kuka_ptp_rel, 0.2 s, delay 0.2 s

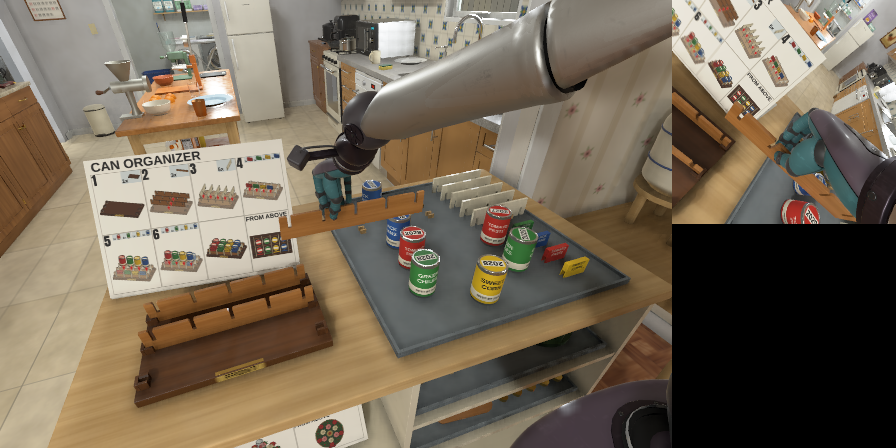R joints -41 22 -16 94 -9 28 22, 566 242 179, 2 -1 -100, 98 20 2, 1, tips 15 38 124, 21 55 126, 5 53 124, -13 50 121, -28 51 110. Torso joints 673. Base. Camera 32 382 528, 79 -22 -57, -30 -95 -5

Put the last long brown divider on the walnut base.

PTP_REL {A1 -6.97, A2 2.47, A3 -1.23, A4 -3.16, A5 -2.69, A6 3.50, A7 7.64}
GRIP(0.0)
